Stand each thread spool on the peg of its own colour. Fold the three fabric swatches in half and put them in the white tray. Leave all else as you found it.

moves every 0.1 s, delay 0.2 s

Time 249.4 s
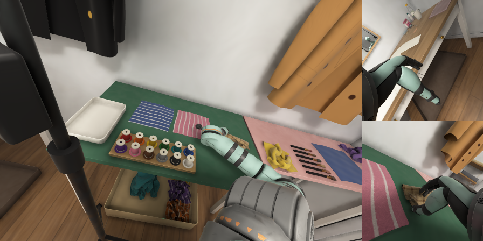C539 R582617376523590537576460552036t513515605i518564605m504563605e609585295 L364581260500600500589500454081t513510603i518411604m503411605e395548175 E445530

R498499487491489502500
R498498486491489502500e513478493
R498494487491489503500
R498489488491489503500
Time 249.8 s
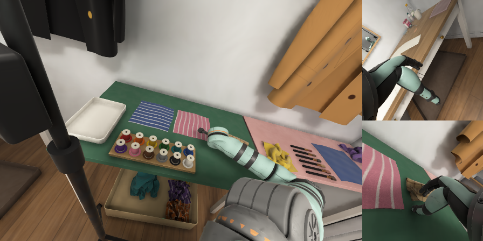C539 R581617371515594529568468566036t513515605i518564605m504563605e613579292 L364581260500600500589500454081t513510603i518411604m503411605e395548175 E445530

R499483492492489502500
R499478497492489502500
R498476503492489502500
R497475509492489502500
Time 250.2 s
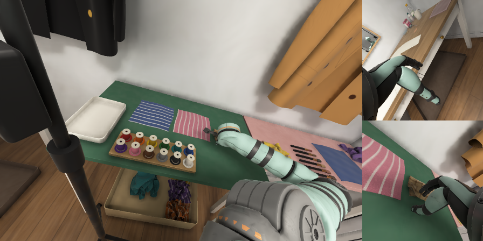C539 R580612367508598519556480580036t513515605i518564605m504563605e618568288 L365580260500600500589500454081t513510603i518411604m503411605e395548175 E445530

R496476516492490502500
R496479521493491502500
R496483524494491502500
R497487524494492502500
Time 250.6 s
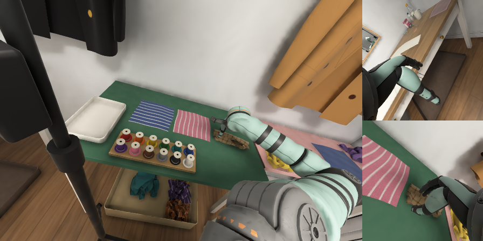C539 R578602372503600507542493590036t513515605i518564605m504563605e619560292 L364580260500600500589500454081t513510603i518411604m503411605e395548175 E445530

R499492514497495501500
R500496504
hold
hold
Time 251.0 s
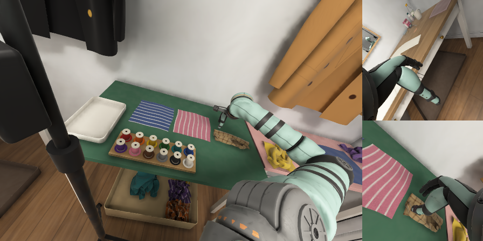C539 R577598380500600500533500594036t513515605i518564605m504563605e616556299 L365580260500600500589500454081t513510603i518411604m503411605e395548175 E445530

hold
R498501500500500501500
R494506504499499502500
R488513510498498502500e491510515
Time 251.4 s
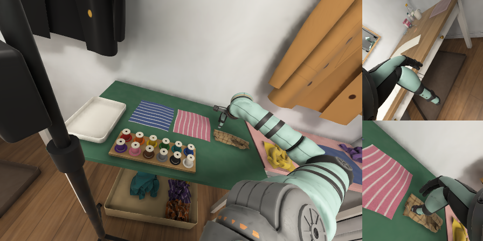C539 R576598380499600500533500594036t513515605i518564605m504563605e616557299 L365580260500600500589500454081t513510603i518411604m503411605e395548175 E445530

R480518516498497503500e485518522 Le500500503
R472522522498496504500e479522527
R466523525497494504500e473524531
R460521528498493503500e468523533
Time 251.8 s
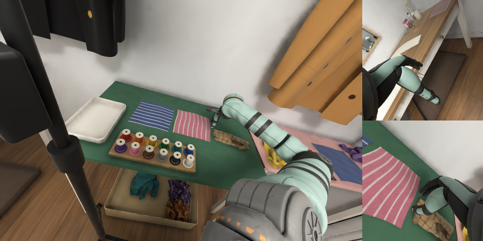C539 R567607388495600496529505596036t513515605i518564605m504563605e610564308 L364581260500600500589500454081t513510603i518411604m503411605e395548175 E445530

R456517529500493501500e463519535
R454510530501492500500e460513535
R456502530502492499500e461505532
R461495529503493498500
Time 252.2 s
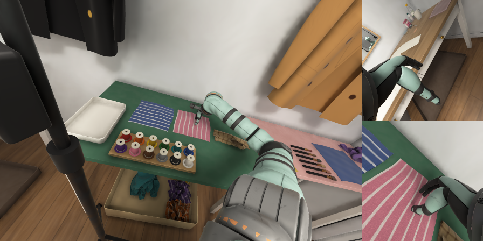C539 R549616401494600493518508598036t513515605i518564605m504563605e595572322 L364580260500600500589500454081t513510603i518411604m503411605e395548175 E445530

R468490526504495498500
R475487522505496498500
R482487518504497498500e477494514
R488489511503498498500e484493510
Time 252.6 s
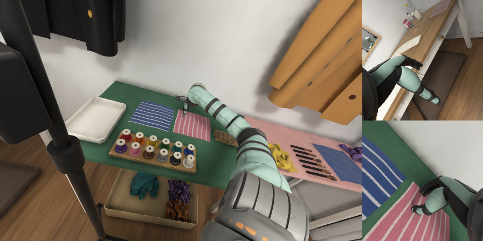C539 R534613413498600497510503599036t513515605i518564605m504563605e581571333 L365580260500600500589500454081t513510603i518411604m503411605e395547175 E445530

R494492505
hold
hold
hold
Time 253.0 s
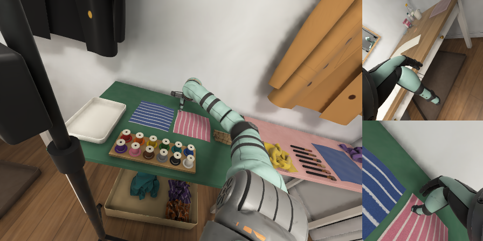C539 R531611417500600500509500600036t513515605i518564605m504563605e576569335 L364581260500600500589500454081t513510603i518411604m503411605e395548175 E445530

R501504498m499501500
R501510498
R500512498
R500511499
R500508499
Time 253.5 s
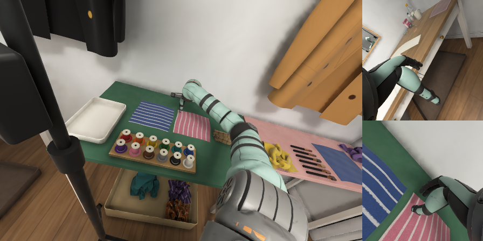C539 R531614417500600500508500600037t513515605i518564605m503564605e576571335 L364581260500600500589500454081t513510603i518411604m503411605e395548175 E445530

R501506498
hold
R500499499
hold
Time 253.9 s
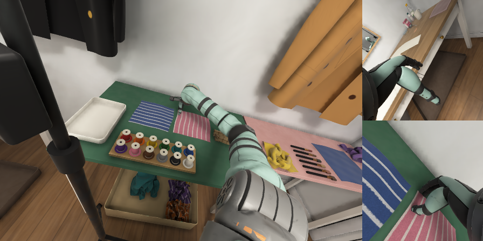C539 R531618417500600500508500600037t513515605i518564605m503564605e576573334 L364581260500600500589500454081t513510603i518411604m503411605e395548175 E445530

hold
hold
R501499497
R501500497
R500501498
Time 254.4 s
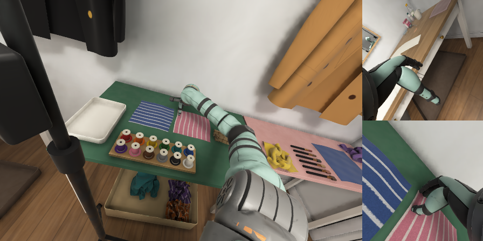C539 R531619417500600500508500600037t513515605i518564605m503564605e576573335 L364581260500600500589500454081t513510603i518411604m503411605e395548175 E445530

R500501498
hold
hold
Ri500500501m501499501
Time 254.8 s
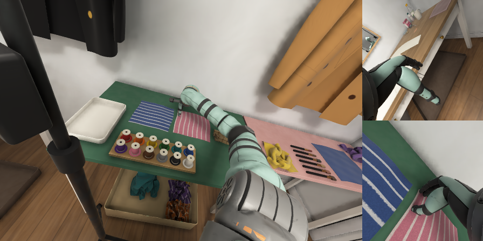C539 R531619417500600500508500600037t512515604i518564605m503565605e576574334 L364581260500600500589500454081t513510603i518411604m503411605e395548175 E445530

hold
R500501499t500502500i500498500m501498500
Rt500505500i500494500m500495500
Rm500495500
Rm500495500
Rt500505500i500493500m500495500
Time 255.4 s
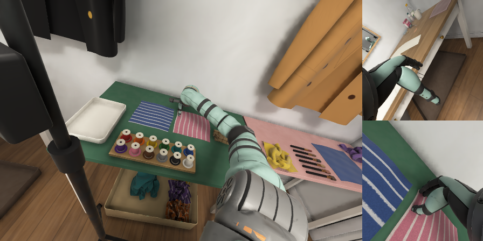C539 R531619417500600500509500600033t512517605i518562606m503563605e576574335 L364581260500600500589500454081t513510603i518411604m503411605e395548175 E445530

R501502498t500505500i500493500m500494500
Ri500497499m500494500
Rt500505500m500494500
Rt500505500m500494500
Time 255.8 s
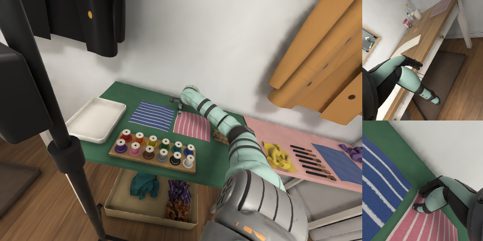C539 R531619417500600501509499600027t512521605i518561607m503558606e576574335 L364581260500600500589500454081t513510603i518411604m503411605e395548175 E445530

Rm500498500
Rt500506499
R501502498t500506500
Ri500501500
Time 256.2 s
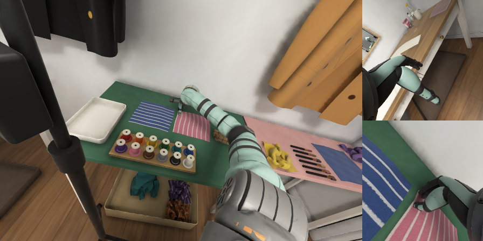C539 R531619417500600501508499600021t512525605i518559605m503558606e576574335 L364581260500600500589500454081t513510603i518411604m503411605e395548175 E445530

Rt500505500
Rt500507499
Rt500507499
Rt500507499
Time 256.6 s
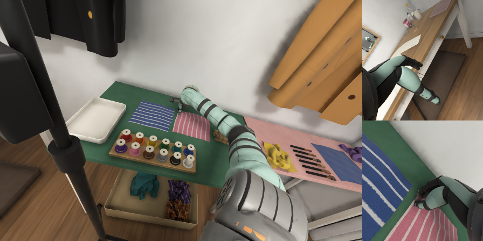C539 R531619417500600500508500600018t512528605i518559605m503558606e576574335 L364581260500600500589500454081t513510603i518411604m503411605e395548175 E445530

Rt500505499
R501502498t500505500
hold
Rt500504500
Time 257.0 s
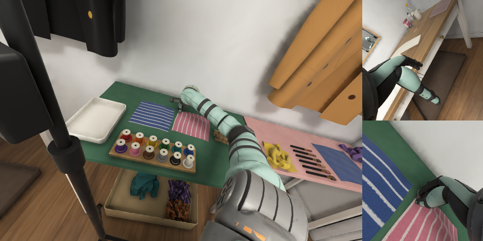C539 R531619417500600500508500600012t512534604i518559605m503558606e576574335 L364581260500600500589500454081t513510603i518411604m503411605e395548175 E445530

R501503498t501505499m500498499
Rt502512495i500493499m501494498
R501502499t503522490i499486497m501490497
Rt504528484i499482494m501489496
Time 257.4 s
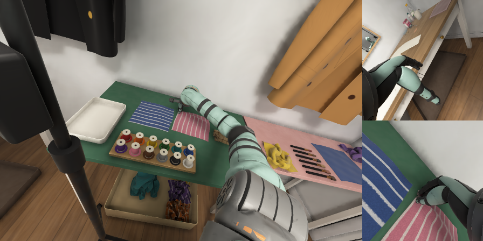C539 R531619417500600501508499600009t512537605i518559605m503558606e576574335 L364581260500600500589500454081t513510603i518411604m503411605e395548175 E445530

Rt503521487m500491497
R501502498t503521488i499485495m500492497
hold
hold
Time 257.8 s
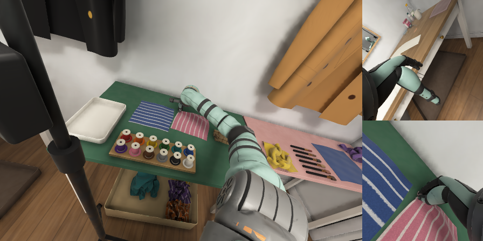C539 R531620417500600500508500600000t512546602i517554604m504554604e576574335 L364581260500600500589500454081t513510603i518411604m503411605e395548175 E445530

hold
Ri500485494m500491497
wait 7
R502497498500500502500
R504495496500501504500
R506492495500501506500t504520488
R507488493500501507500
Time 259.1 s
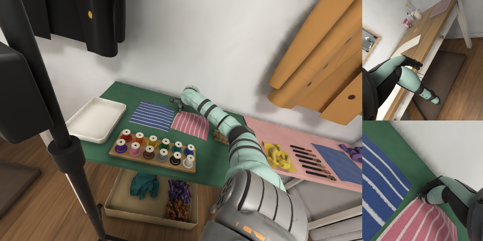C539 R531619417499600501508500600000t512546602i518554604m503553604e577574334 L364581260500600500589500454081t513510603i518411604m503411605e395548175 E445530

R508486492500502507500
R508485492500502508500
R509486492500502509500
R511487492500502510500
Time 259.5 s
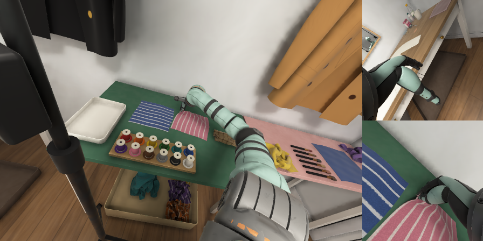C539 R534615414487599501511501599000t512547602i518554604m503553605e584571330 L365580260500600500589500454081t513510603i518411604m503411605e395548175 E445530

R513489491500502510500
R514490490500503511500
R516491490500503511500
R518493490500503511500
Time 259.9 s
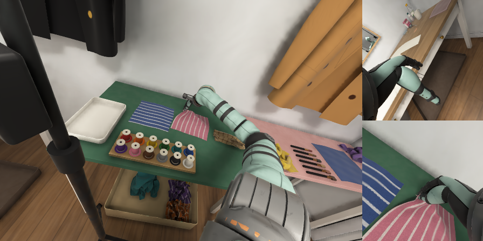C539 R538610411474597501513502599000t512546602i518553604m503553605e590571326 L364581260500600500589500454081t513510603i518411604m503411605e395548175 E445530

R520496490500503512500
R522499490500502512500
R523501490500502512500
R524502491500503512500
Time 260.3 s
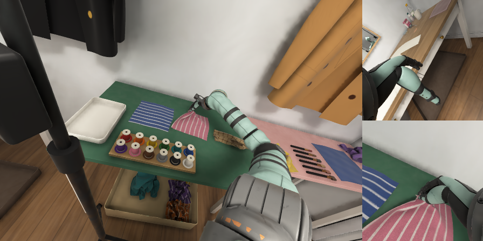C539 R546608407455589503518505598000t512547602i518553604m503553605e599577316 L364581260500600500589500454081t513510603i518411604m503411605e395548175 E445530

R524503492501503512500
R523504493501503512500
R522504496500503512500
R521505498500503512500
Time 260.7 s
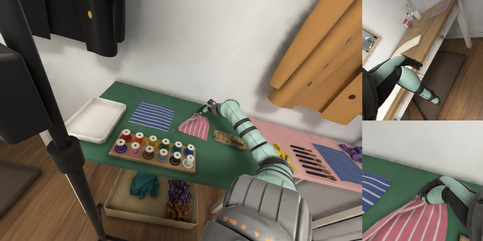C539 R555609404442581506520508598000t512547602i518553604m503553605e602581309 L364581260500600500589500454081t513510603i518411604m503411605e395548175 E445530

R519505501500503511500
R516504504501502510500
R509503503501501506500
R503500500500501502500
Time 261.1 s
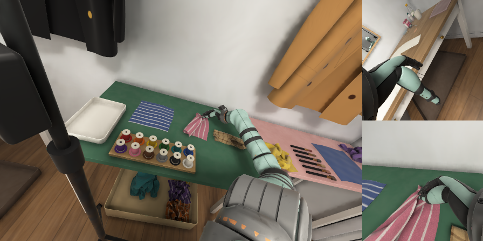C539 R563611403428569509523511597000t512547601i518553604m503553605e602587304 L364581260500600500589500454081t513510603i518411604m503411605e395548175 E445530

hold
hold
R500498499
hold
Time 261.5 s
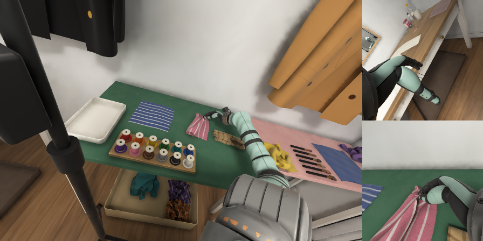C539 R566612404425565510523513596000t512547601i518553604m503553605e601588304 L364581260500600500589500454081t513510603i518411604m503411605e395548175 E445530

hold
R500497499
R499496500500500501500
R499495501500501503500
R499494501500501504500
R499493502500501505500
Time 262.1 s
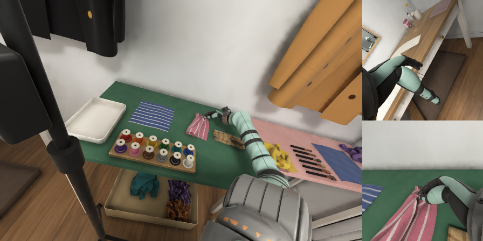C539 R565612405424564510523513596000t512547601i518553604m503553605e601588304 L364581260500600500589500454081t513510603i518411604m503411605e395548175 E445530

R498491503501501506500
R497489504501502508500
R496489505500502509500
R496488506500502510500
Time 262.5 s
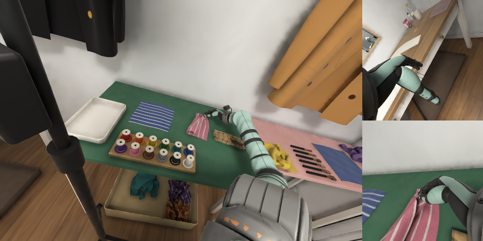C539 R565609406420559511524514596000t512547601i518553604m503553605e600589305 L364581260500600500589500454081t513510603i518411604m503411605e395548175 E445530

R494487507500503512500
R493488507500503512500
R493489507501503512500
R492490507501503511500
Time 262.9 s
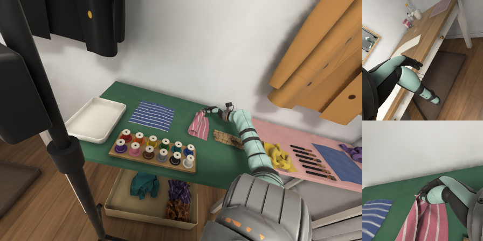C539 R562604410411543515525519595000t512547601i518553604m503553605e597591308 L364581260500600500589500454081t513510603i518411604m503411605e395548175 E445530

R493492506500502509500
R494493505500502508500
R494493504501502507500
R495495503500501506500
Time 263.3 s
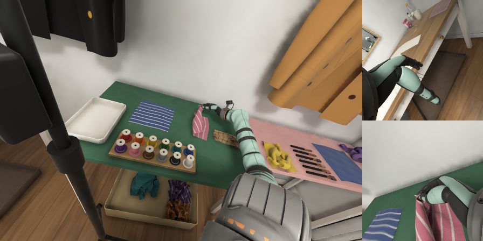C539 R558600413406529518525522594000t512547601i518553604m503553605e593593310 L364581260500600500589500454081t513510603i518411604m503411605e395548175 E445530

R496496503500501505500
R498496501
R499497500500500501500
R499497499500500501500
